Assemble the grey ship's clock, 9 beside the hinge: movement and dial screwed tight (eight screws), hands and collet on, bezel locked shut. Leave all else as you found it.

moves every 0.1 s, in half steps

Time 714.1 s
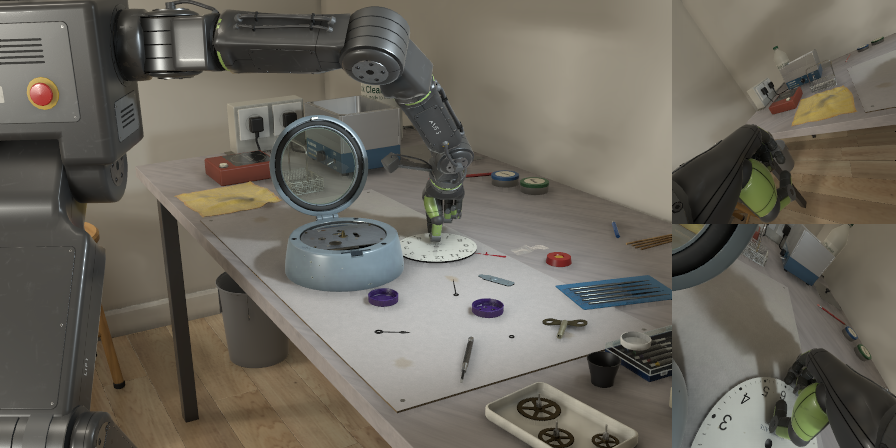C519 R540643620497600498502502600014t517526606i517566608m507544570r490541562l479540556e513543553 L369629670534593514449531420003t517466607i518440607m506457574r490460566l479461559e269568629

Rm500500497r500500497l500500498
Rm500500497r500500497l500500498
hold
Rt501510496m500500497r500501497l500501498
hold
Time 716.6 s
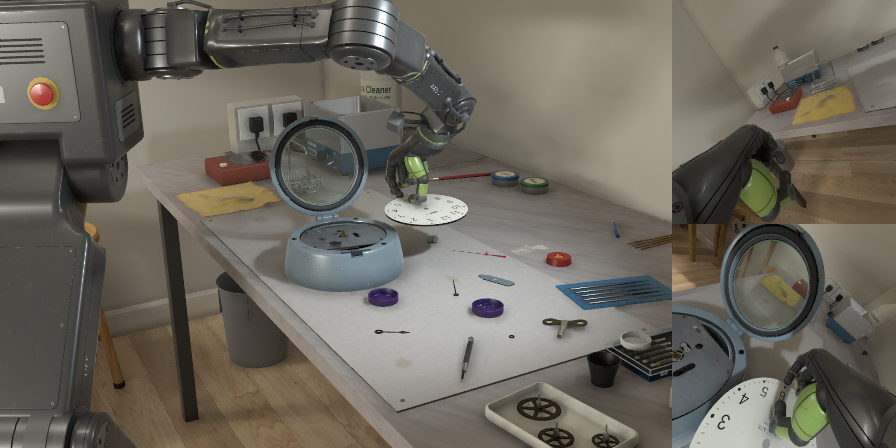C519 R527621611498600496445502583014t518526607i517565609m507545563r490543556l478542551e508537541 L369629670534593514449531420003t517466607i518440607m506457574r490460566l479461559e269568629

R463498473500468500500
R462498470500468500500
R462496470499470502500
R464496471497470501500
R464498471498470499500
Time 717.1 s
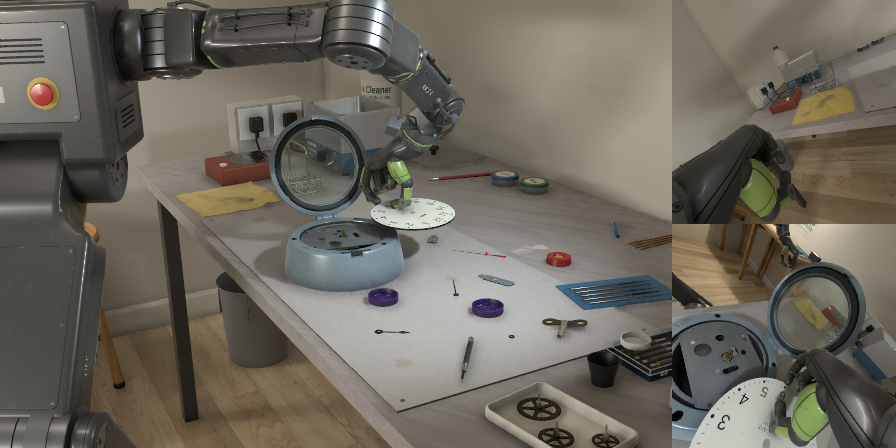C519 R517621603500600496423502564014t518526607i517565609m507545563r490543556l478542551e506536538 L369629670534593514449531420003t517466607i518440607m506457574r490460566l479461559e269568629

R463498473500470500500
R463498473500468500500
R465498474499468502500
R465498474499470502500
R463496476500470500500
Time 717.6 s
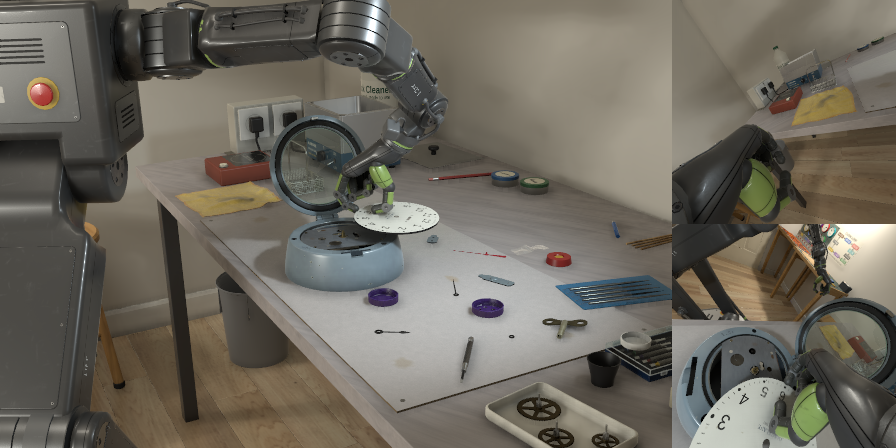C519 R507621596501600496408502539014t518526607i517565609m507545563r490543556l478542551e505535535 L369629670534593514449531420003t517466607i518440607m506457574r490460566l479461559e269568629

R464496478500468500500
R464498478500468500500
R464498478500470500500
R464498478500470500500
R460498481500470500500
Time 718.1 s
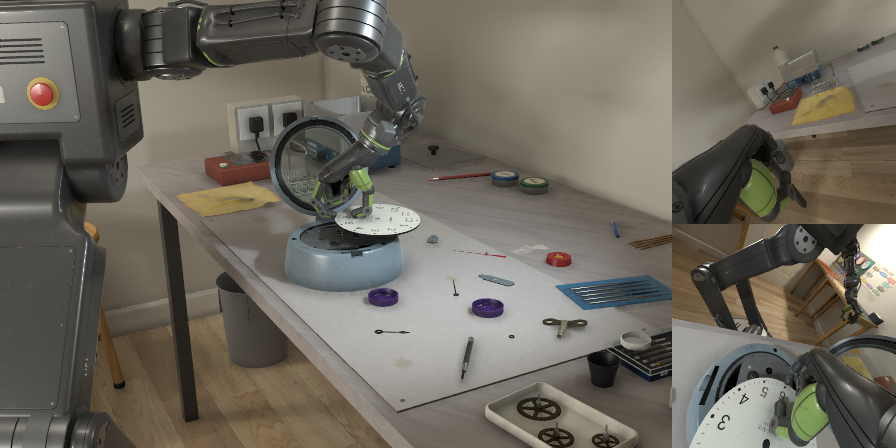C519 R498621590502600497400502510014t518526607i517565609m507545563r490543556l478542551e504533534 L369629670534593514449531420003t517466607i518440607m506457574r490460566l479461559e269568629

R457496481497468501500
R455496482497468501500t499511494
R451498484500470500500
R450500486500472500500
R462506489500480500500
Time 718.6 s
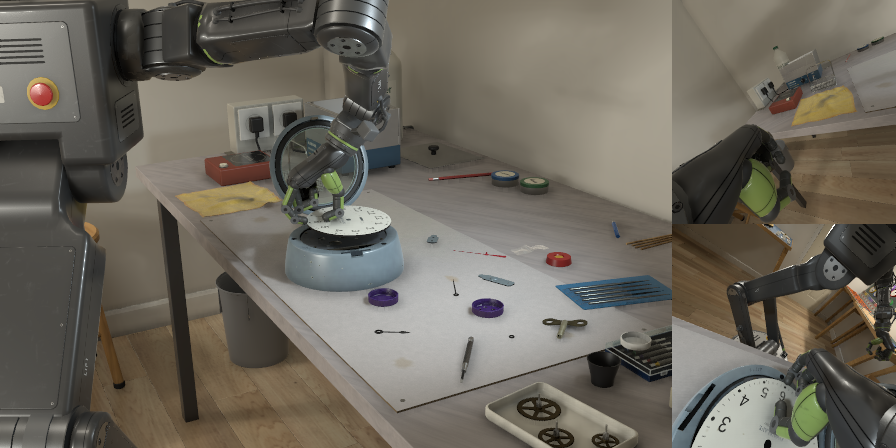C519 R486622586503600497402502482014t517526607i517565609m507545563r490543556l478542551e504531535 L369629670534593514449531420003t517466607i518440607m506457574r490460566l479461559e269568629

R478514493500488500500
R492510497
R497502501
R499498502500500500500
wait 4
R500500500
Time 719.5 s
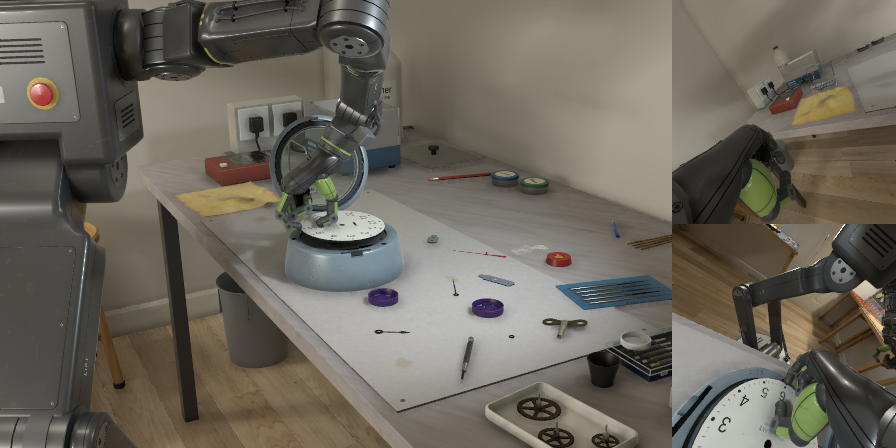C519 R484624585503600497402502478014t517526607i517565609m507545563r490543556l478542551e505531537 L369629670534593514449531420003t517466607i518440607m506457574r490460566l479461559e269568629

hold
R499498502
hold
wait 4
R498502499499502497500
R498506496499502494500
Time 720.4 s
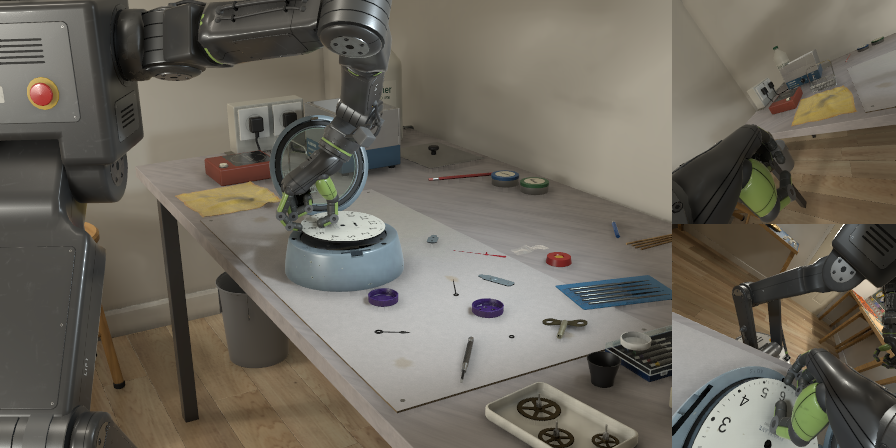C519 R484624585504600497402503479014t517526607i517565609m507545563r490543556l478542551e505531537 L369629670534593514449531420003t517466607i518440607m506457574r490460566l479461559e269568629

R497508493497502493500
R499506494497502493500
R498502499
hold
hold
R498498499
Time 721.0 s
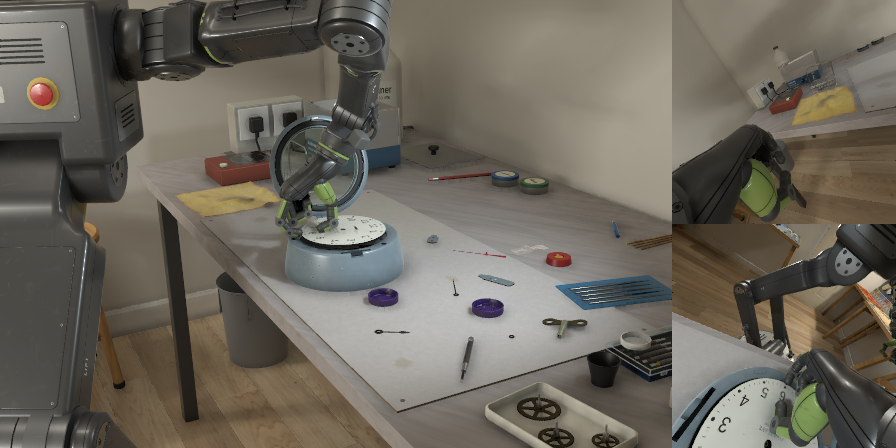C519 R484626584507600495402506480014t517526607i517565609m507545563r490543556l478542551e506531538 L369629670534593514449531420003t517466607i518440607m506457574r490460566l479461559e269568629

hold
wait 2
R497502501
R498506499
R500504500
hold
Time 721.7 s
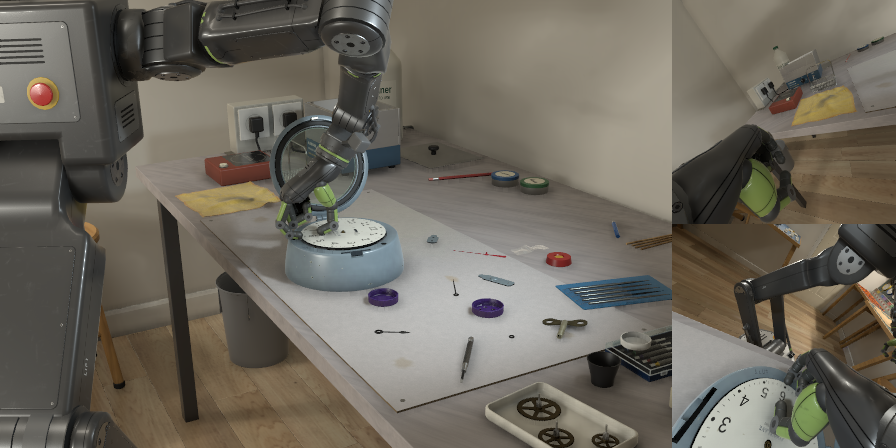C519 R484627584507600495402506480014t517526607i517565609m507545563r490543556l478542551e506531538 L369629670534593514449531420003t517466607i518440607m506457574r490460566l479461559e269568629

hold
R497498501
R497500501
R497502501
R500502500
R500498500
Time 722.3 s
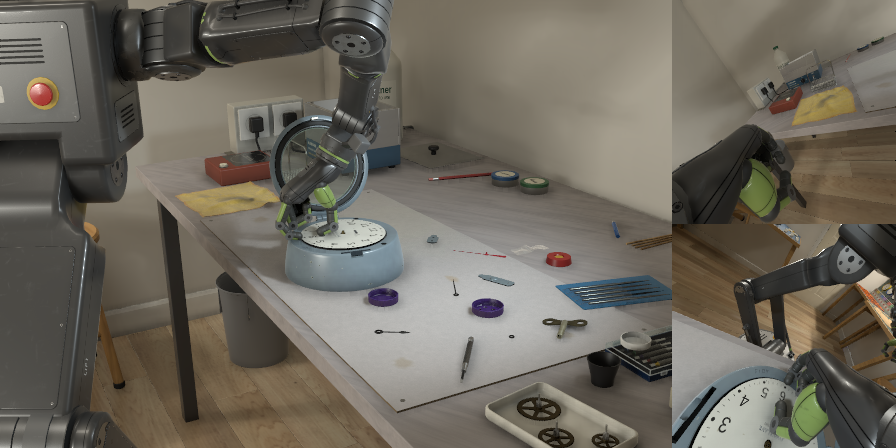C519 R484628584507600495402506480014t517526607i517565609m507545563r490543556l478542551e506531538 L369629670534593514449531420003t517466607i518440607m506457574r490460566l479461559e269568629

hold
hold
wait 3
R498500499
R498502499
R498504499t500511493i502488495
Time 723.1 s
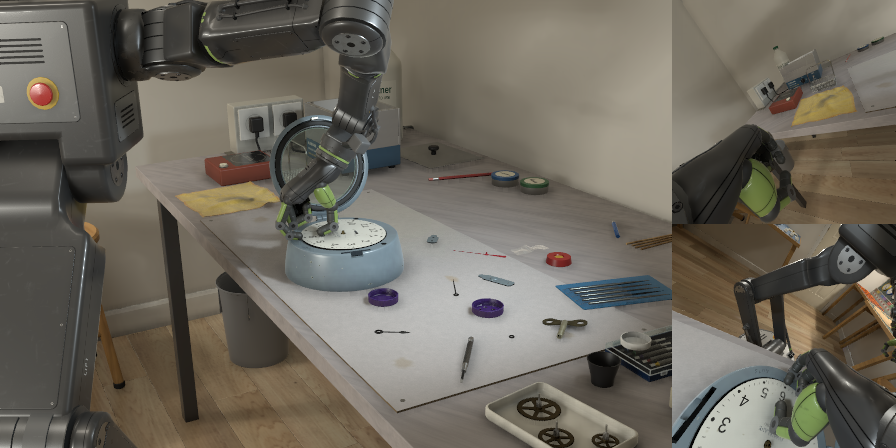C519 R484628584507600495402506480014t517526607i517565609m507545563r490543556l478542551e506531538 L369629670534593514449531420003t517466607i518440607m506457574r490460566l479461559e269568629

hold
R498504499
R498506499499502497500
hold
hold
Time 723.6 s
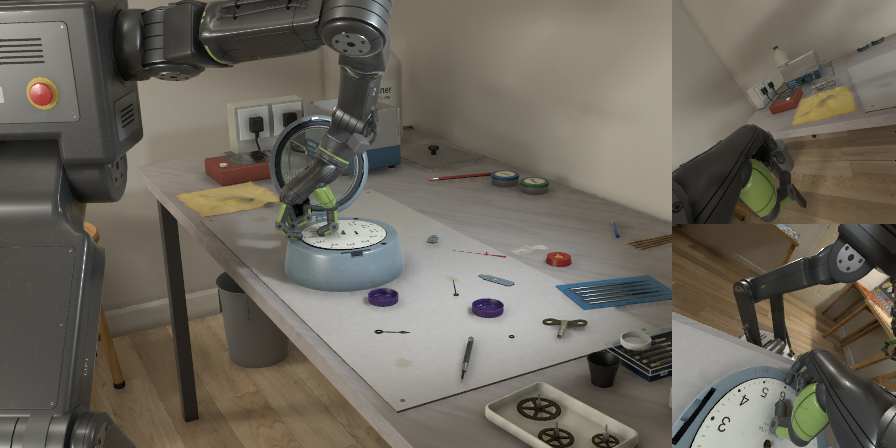C519 R484628584508600495402507481014t517526607i517565608m507545563r490543556l478542551e506531538 L369629670534593514449531420003t517466607i518440607m506457574r490460566l479461559e269568629

R498502499499500502500
R498502499499500504500
hold
hold
R497500501
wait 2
Rt500506497i501494498
Rt499500500i500499500
Rt500498500i500502500
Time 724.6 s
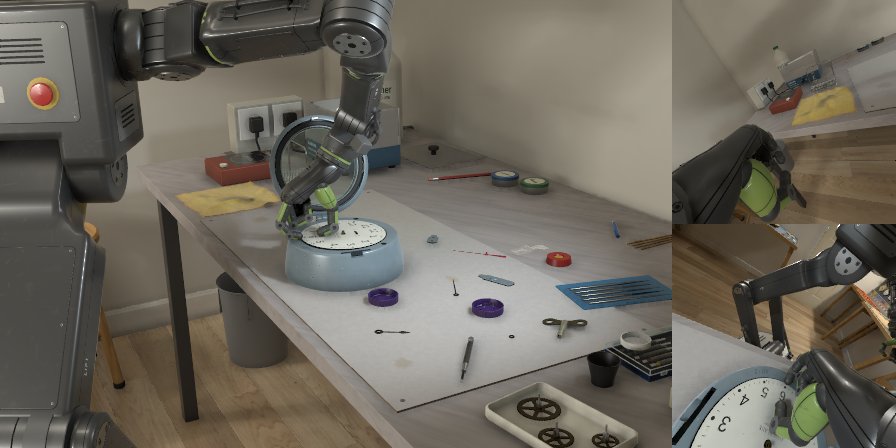C519 R484628584505600495402504481014t517526607i517565609m507545563r490543556l478542551e506532539 L369629670534593514449531420003t517466607i518440607m506457574r490460566l479461559e269568629

Rt499495501i499505500
hold
Rt500499500
R500500500t500501499
hold
Ri499502501
hold
Ri499503501
hold
Ri499503502
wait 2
R497498501
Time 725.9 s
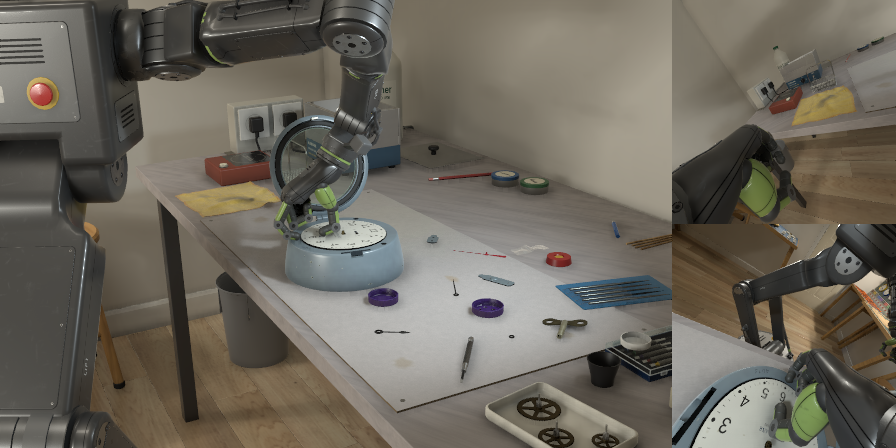C519 R484628584505600495402504481019t516523607i517570608m507545563r490543556l478542551e506532539 L369629670534593514449531420003t517466607i518440607m506457574r490460566l479461559e269568629

R498496499
R498496499
R497494501
R499488502
R500482500i500500499m500499503r500499502l500499502
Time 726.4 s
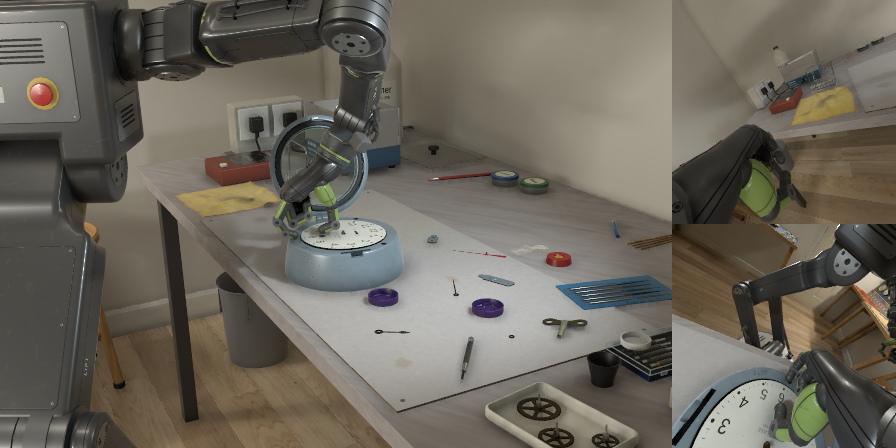C519 R484626584506600495402504481020t516523607i516572610m507545563r490543556l478542551e506531538 L369629670534593514449531420003t517466607i518440607m506457574r490460566l479461559e269568629

R497476501i500499499m500500506r500499504l500499503
R497472501i500498499m500500506r500497505l501498505
Ri500499499m500500506r500499506l501499503
R500494500i500499499m500499505l501498503
R499498502r500501503l501499503
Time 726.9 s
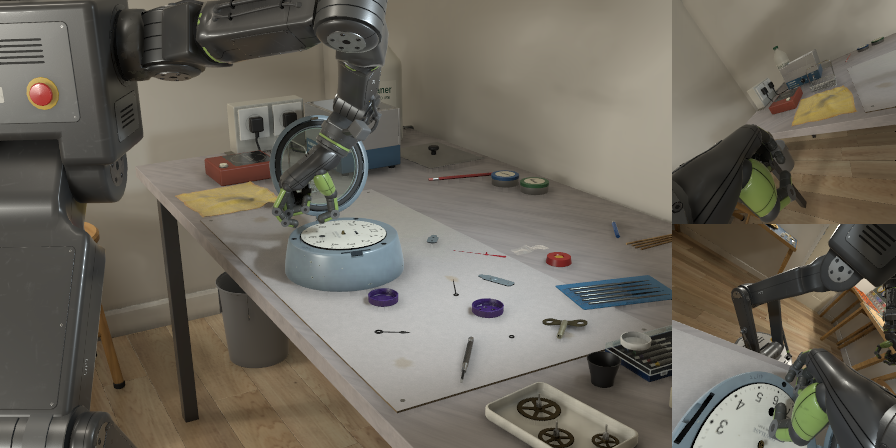C519 R484622584506600495402504481019t516523607i517570608m507544572r490540563l479540556e504530536 L369629670534593514449531420003t517466607i518440607m506457574r490460566l479461559e269568629

Rm500500502r500500502
Rr500500502l500500502
hold
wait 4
R512494503502500501500t499489504i498511505
R527490506503500502500t499485512i498520516
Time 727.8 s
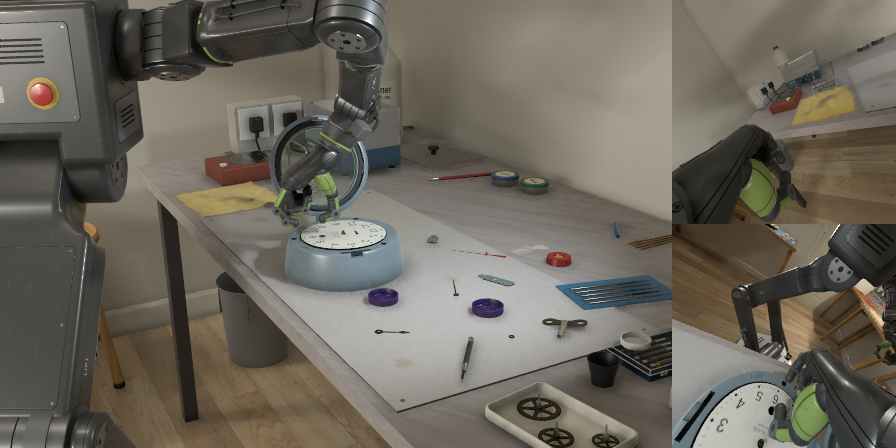C519 R485621584505600495402504481023t516521608i516573610m507544574r490541566l479539559e504530536 L369629670534593514449531420003t517466607i518440607m506457574r490460566l479461559e269568629

R533488508502500504500t499479516i499523516
R533488508502500504500t501484512
R531488508503500502500t501492505
R531488508503500502500t499498501
R531490508503500502500t499498500
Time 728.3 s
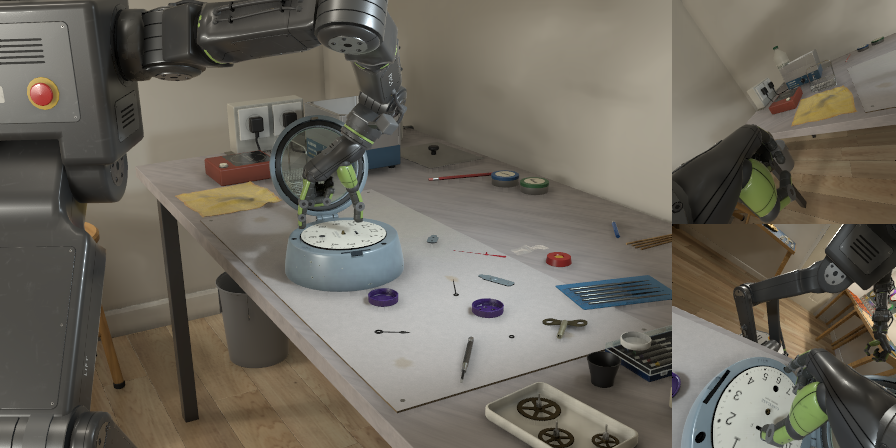C519 R494619586502600498402502481056t516500624i515596626m507544574r490541566l479539559e504530535 L369629670534593514449531420003t517466607i518440607m506457574r490460566l479461559e269568629

R529492507503500502500t499498500
R520500506
R509508504502500501500
R502510501
R498510499
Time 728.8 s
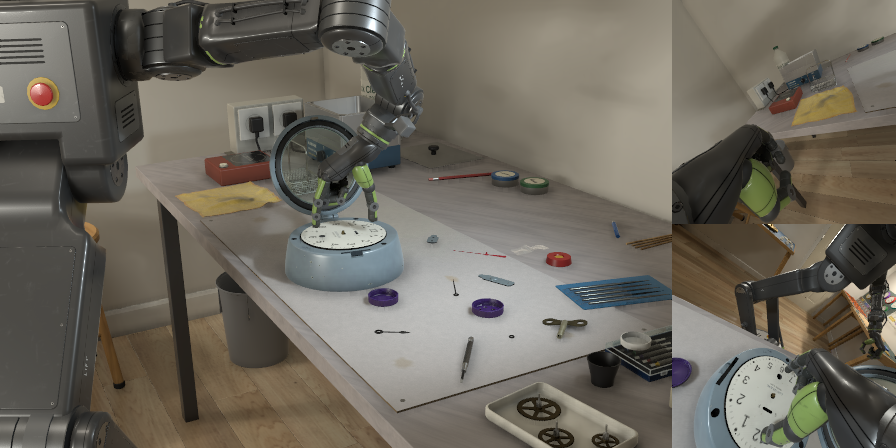C519 R499620588500600500402500481058t515498624i515596626m507544574r490541566l479539559e505532537 L369629670534593514449531420003t517466607i518440607m506457574r490460566l479461559e269568629

R498510499
R498508499
R497504501
hold
hold
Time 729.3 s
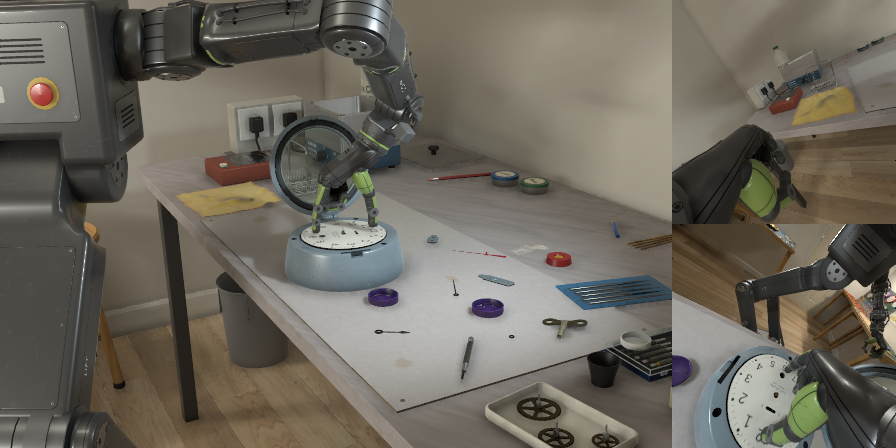C519 R499622587500600500402500481058t515498624i515596626m507544574r490541566l479539559e506532538 L369629670534593514449531420003t517466607i518440607m506457574r490460566l479461559e269568629

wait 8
R500500500
R500502500
R497502501
R497500501
R497500501
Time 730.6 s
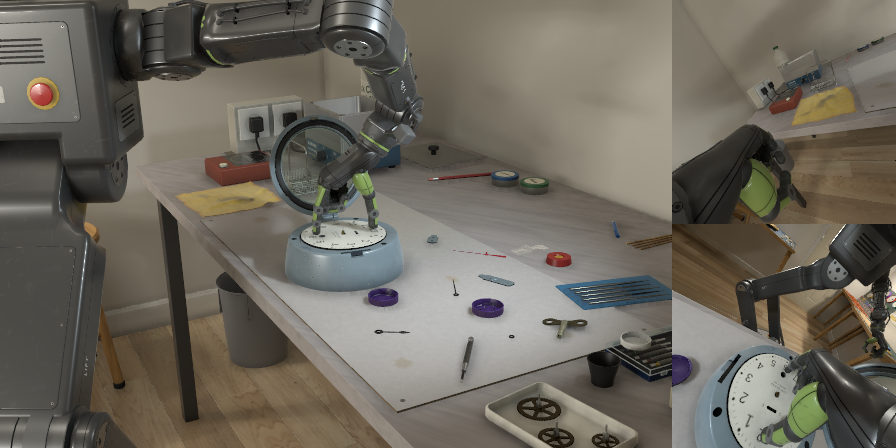C519 R499622587500600500402500481058t515498624i515596626m507544574r490541566l479539559e506532538 L369629670534593514449531420003t517466607i518440607m506457574r490460566l479461559e269568629

R497502501
hold
R500502500
hold
R497500501
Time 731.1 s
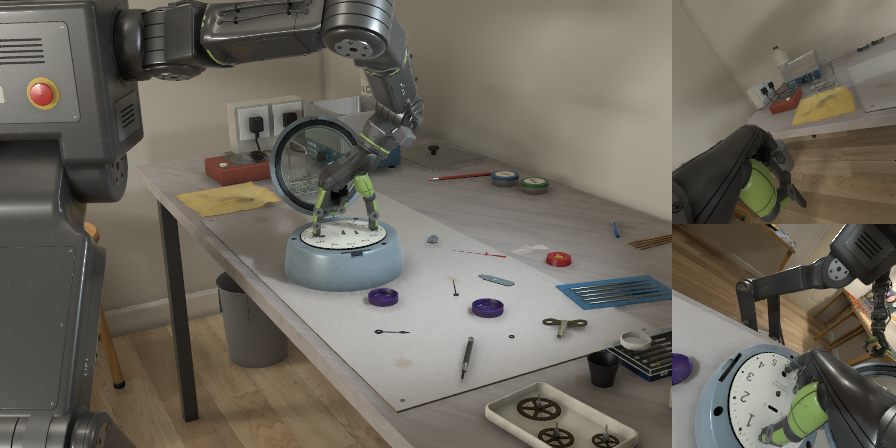C519 R499623588500600500402500481058t515497624i515596626m507544574r490541566l479539559e506532539 L369629670534593514449531420003t517466607i518440607m506457574r490460566l479461559e269568629

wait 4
R500500500
Ri500499499
hold
R497500501
hold
hold
Rt500501500i499499501
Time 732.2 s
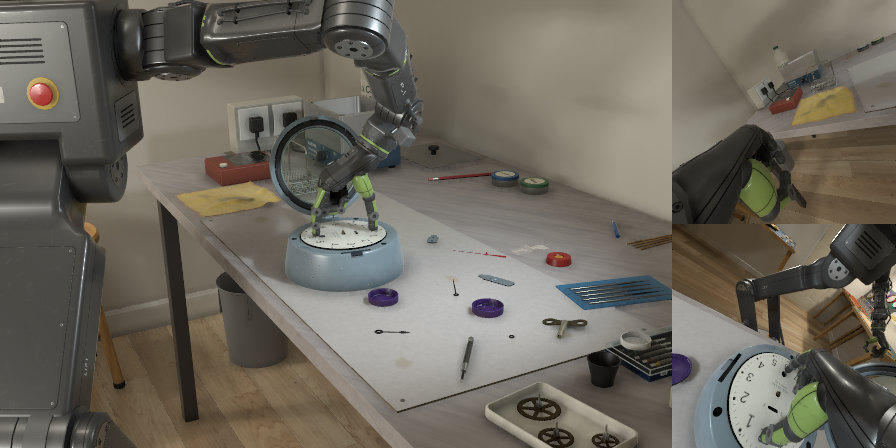C519 R499623588500600500402500481058t515497624i515596625m507544574r490541566l479539559e507532539 L369629670534593514449531420003t517466607i518440607m506457574r490460566l479461559e269568629

hold
hold
hold
Ri500499500
hold
Rt501501500
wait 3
R498500499500498500500
hold
R498502499498498499500i501499501
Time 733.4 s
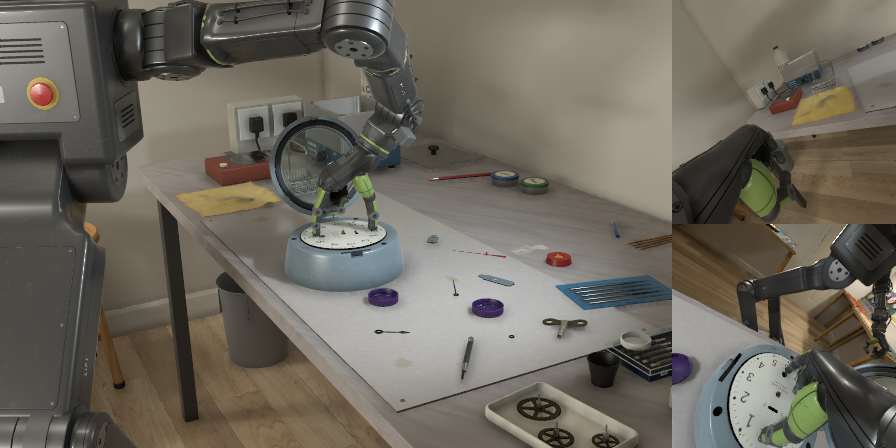C519 R499623587500600500402500480057t515497624i514596625m507544574r490541566l479539559e507532539 L369629670534593514449531420003t517466607i518440607m506457574r490460566l479461559e269568629

hold
R498500499500498500500
hold
Ri501500500
Rt499501501
hold
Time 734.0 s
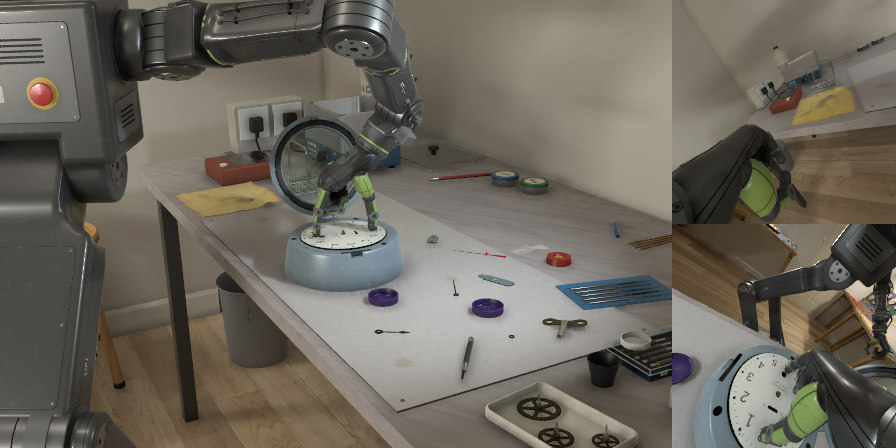C519 R499623587500600500402500479057t516498625i515596626m507544574r490541566l479539559e507532539 L369629670534593514449531420003t517466607i518440607m506457574r490460566l479461559e269568629

hold
Ri501499500
Rt500510501i501490501m500500499r500500499l500500499
Rt500520501i501480502m500500497r500500497l501500497
Rt501526500i501474501
Rt501517499i501482500m500500497r500500497l501501497
